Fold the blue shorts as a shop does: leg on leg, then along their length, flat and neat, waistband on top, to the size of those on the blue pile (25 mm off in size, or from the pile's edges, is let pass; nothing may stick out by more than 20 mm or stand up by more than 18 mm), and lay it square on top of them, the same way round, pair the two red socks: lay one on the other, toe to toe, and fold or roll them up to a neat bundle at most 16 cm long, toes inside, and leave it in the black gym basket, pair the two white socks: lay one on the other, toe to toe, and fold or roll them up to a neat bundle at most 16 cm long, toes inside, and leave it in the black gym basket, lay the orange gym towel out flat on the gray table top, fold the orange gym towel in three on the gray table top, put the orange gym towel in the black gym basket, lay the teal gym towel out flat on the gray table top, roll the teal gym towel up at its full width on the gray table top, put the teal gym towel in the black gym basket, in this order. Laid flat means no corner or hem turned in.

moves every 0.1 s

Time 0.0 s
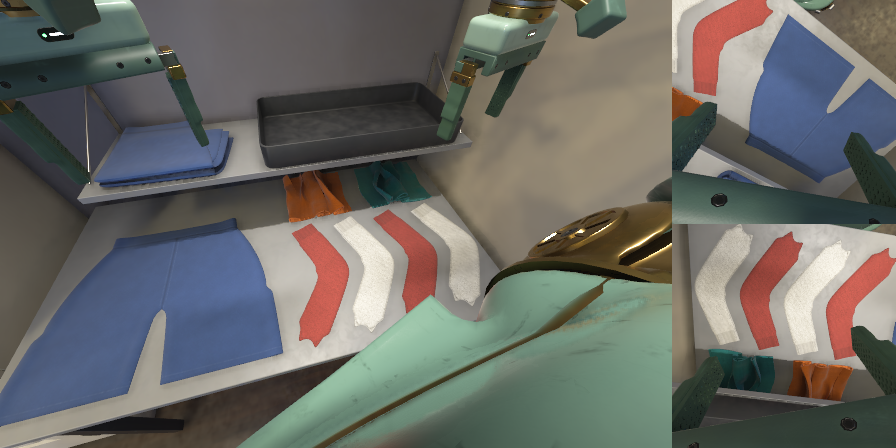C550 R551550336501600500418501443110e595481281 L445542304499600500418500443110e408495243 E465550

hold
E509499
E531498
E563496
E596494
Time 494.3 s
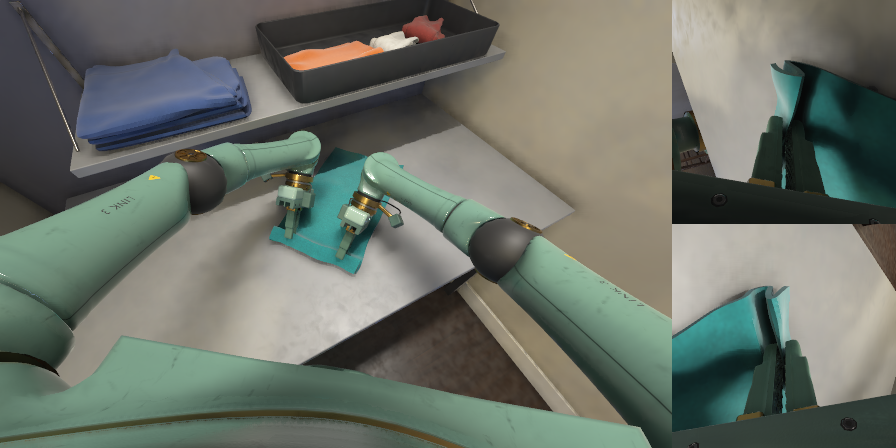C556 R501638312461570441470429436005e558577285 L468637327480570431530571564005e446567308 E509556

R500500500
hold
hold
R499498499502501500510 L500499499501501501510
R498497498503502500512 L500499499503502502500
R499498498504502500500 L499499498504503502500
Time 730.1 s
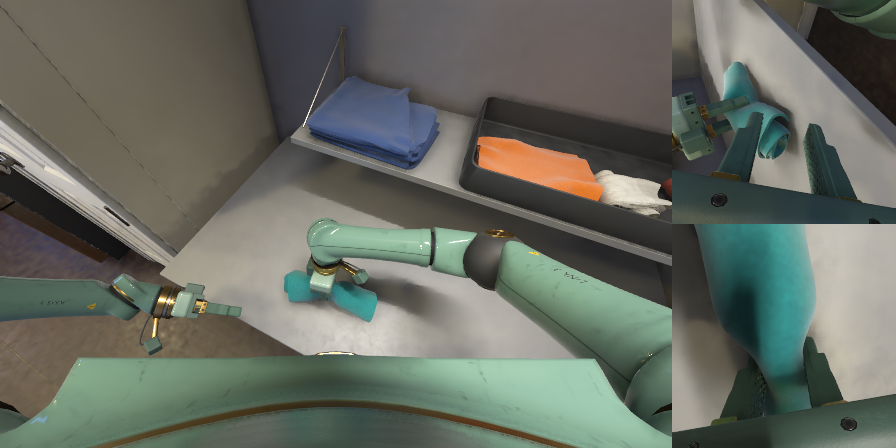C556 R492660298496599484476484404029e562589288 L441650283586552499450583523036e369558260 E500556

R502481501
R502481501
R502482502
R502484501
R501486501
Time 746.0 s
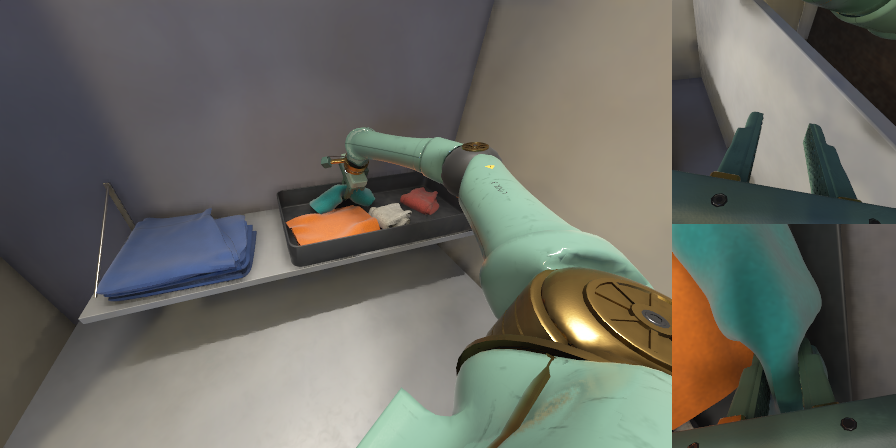C536 R507601427484589543470454583022e556544343 L418659225563552558448583483036e382567159 E457535

R499504502
R500504503500501500500
R500504503
R499505502
R499505502500500500500
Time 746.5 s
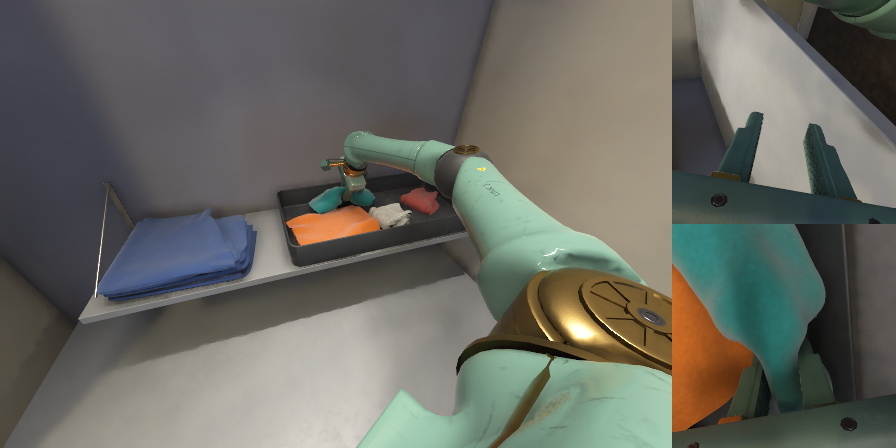C536 R507604428484589543470454584022e553546344 L418659225563552558448583483036e382567159 E457535

R499504502
R499504502499501500500
R499505502
R500505501
R500505501
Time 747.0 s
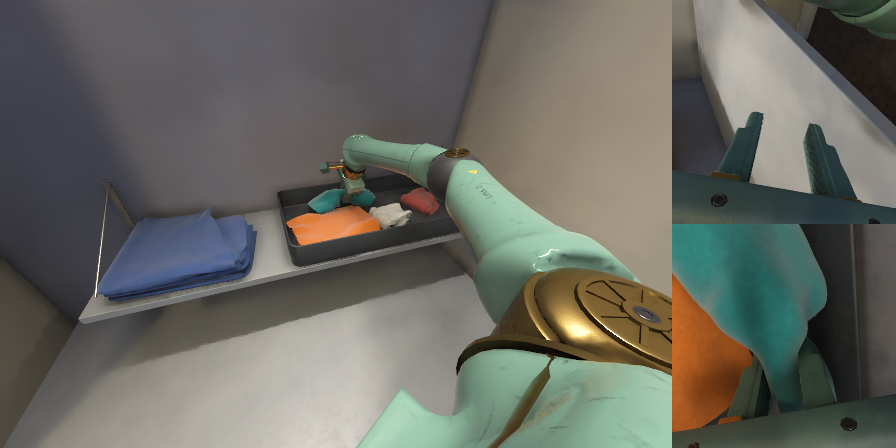C536 R506606429485589542470455584022e550547344 L418659225563552558448583483036e382567159 E457535

R501505501
R500505500499500500500
R500506499
R500506500500500500500
R501506500
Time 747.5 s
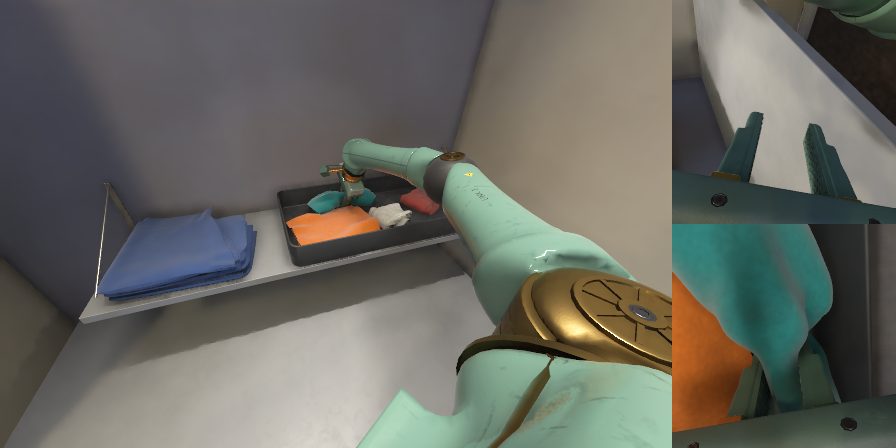C536 R506609430484590542470456584022e549549344 L418659225563552558448583483036e382567159 E457535

hold
hold
hold
R501503500499500500510
R501502500499500499508
R501500500499500499517
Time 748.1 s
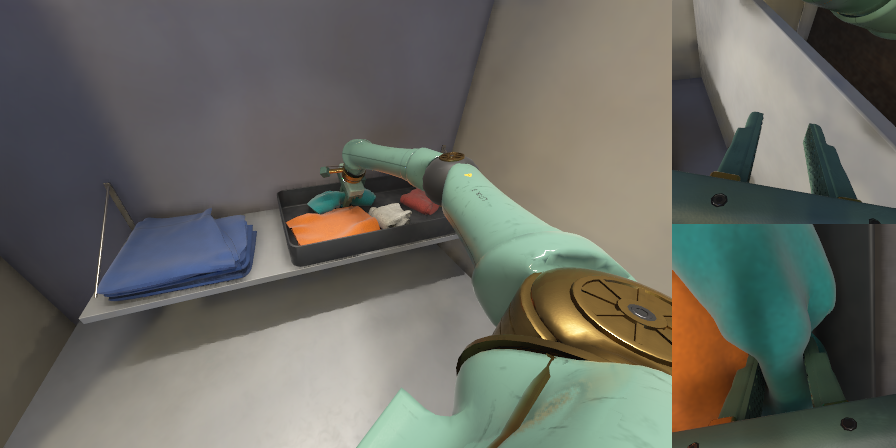C536 R506609430485590541469456584035e549549344 L418659225563552558448583483036e382567159 E457535

R501498500
R501497500500500500513
R501495500
R501495499500501500512
R501493498
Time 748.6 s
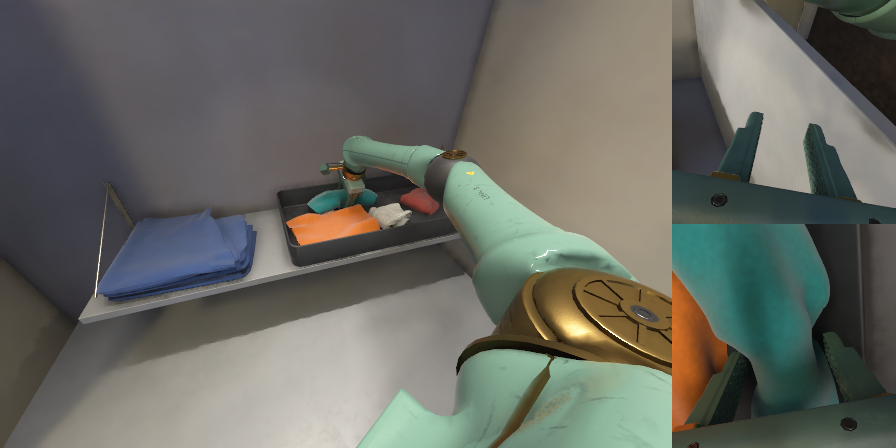C536 R506607429485590541470456585066e549548344 L418659225563552558448583483036e382567159 E457535

R501492497500500500510
R501491497
R502489497500500500504e504492501
R502485495e507488500
R502482493e510490499
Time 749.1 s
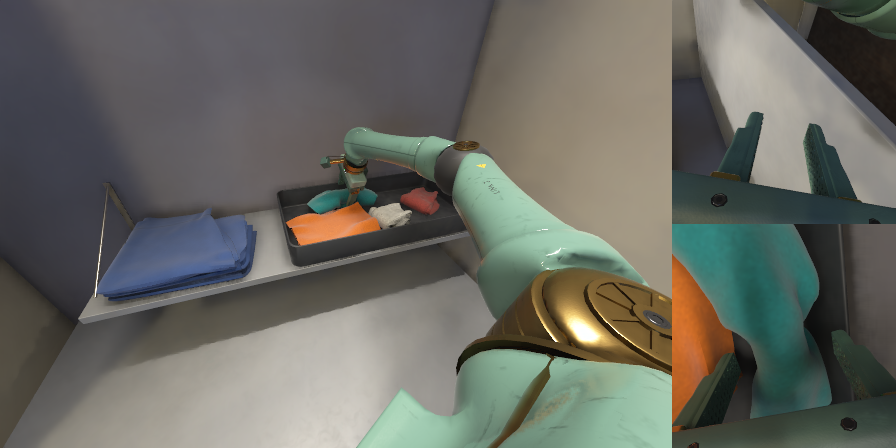C536 R507601427485590541470456585080e553544344 L418659225563552558448583483036e382567159 E457535

R503478491
R504475490
R505472488
R505470485
R506470482
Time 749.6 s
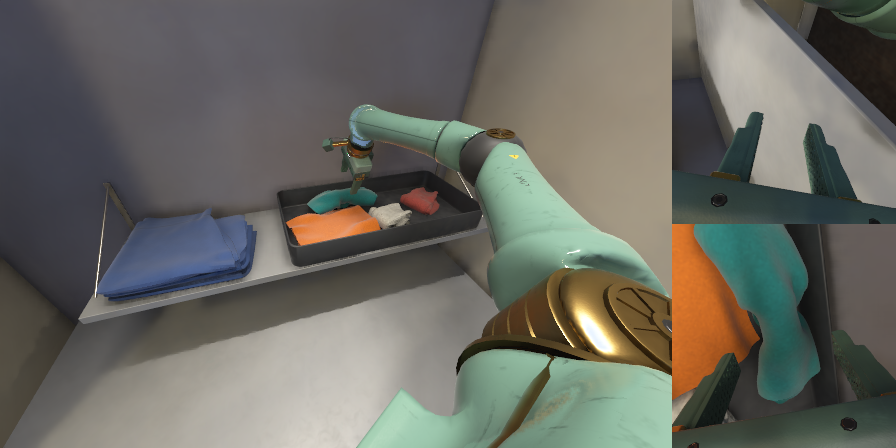C536 R509586421485590541470456585080e562539342 L418659225563552558448583483036e382567159 E457535

R507472480
R508474477
R508478476499500499500
R506487485
R502496495
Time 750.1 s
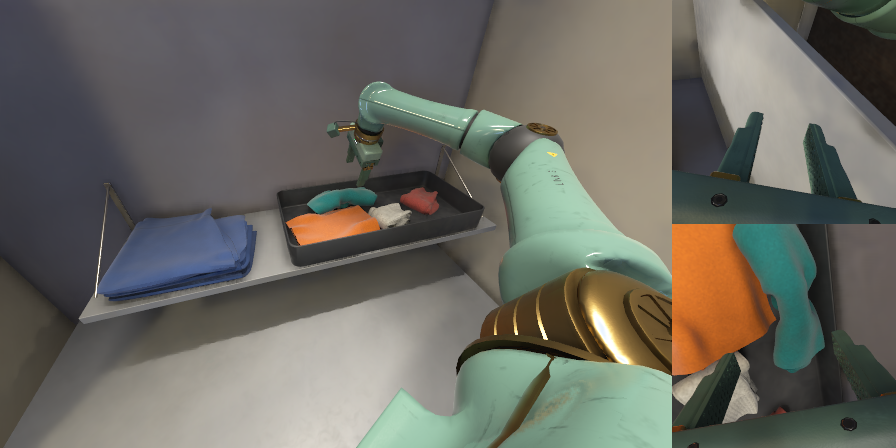C536 R513575411485590541470456585080e571536338 L418659225563552558448583483036e382567159 E457535

hold
hold
hold
R500499499e499503501
Re499510502
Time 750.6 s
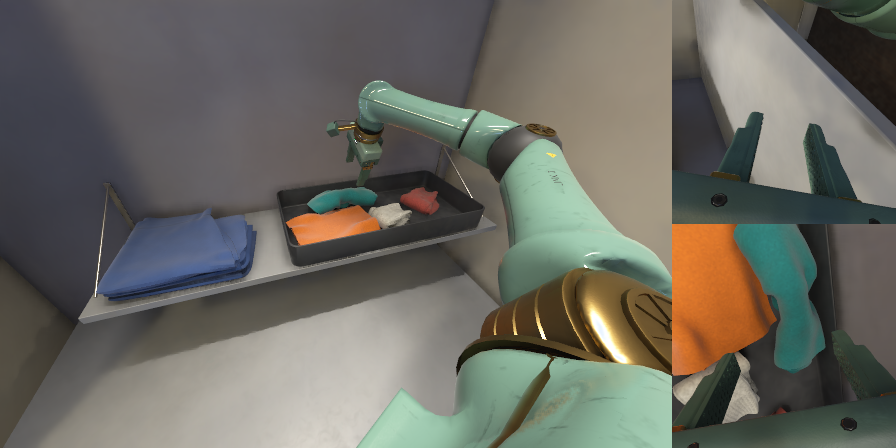C536 R512575411486590541470457585080e571536338 L418659225563552558448583483036e382567159 E457535

Re500515501
R500501500e499516502 Le500500501
Re498518502 Le500500501
Re498516501
Re497517501
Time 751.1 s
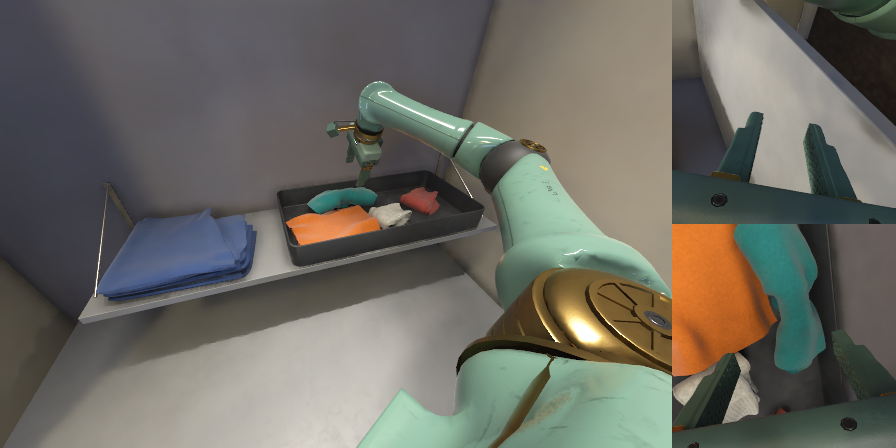C536 R512575411485590541470457585080e570542339 L418659225563552558448583483036e382567159 E457535

R501500499e496517501
Re491533503
Re489530503
R500501500500500500500e490521502
R500500500e490519501
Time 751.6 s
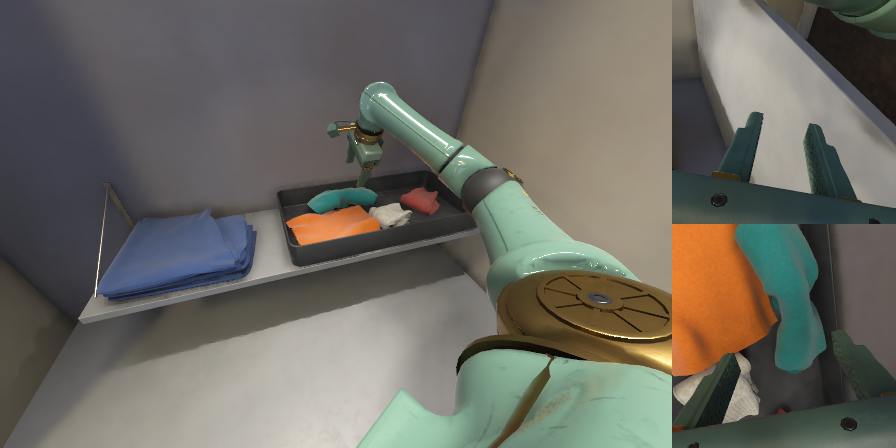C536 R512575411485590541470456585080e567554340 L418659225563552558448583483036e382567159 E457535

R500500500500500500500e488519501
R500501500e485520501
Re483521500
Re480521500
R500500499e477521499
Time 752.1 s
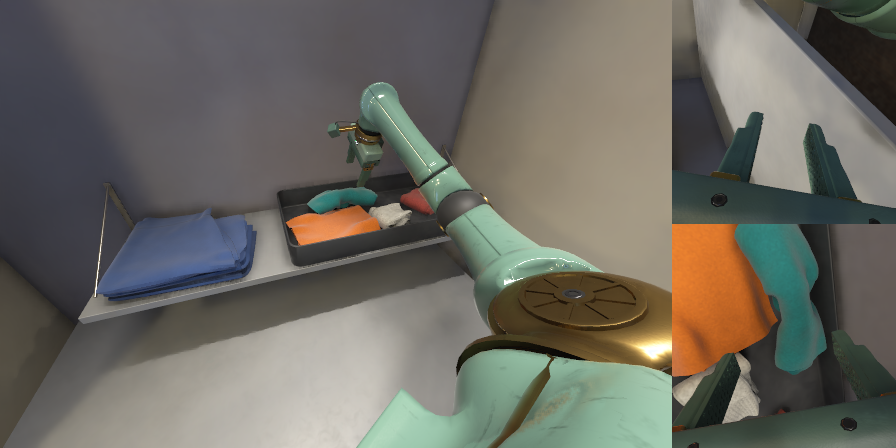C536 R512575411485590541470456585080e558565340 L418659225563552558448583483036e382567159 E457535

R500501499e474520499
Re470519498
Re467516498
Re465513497
Re464509496
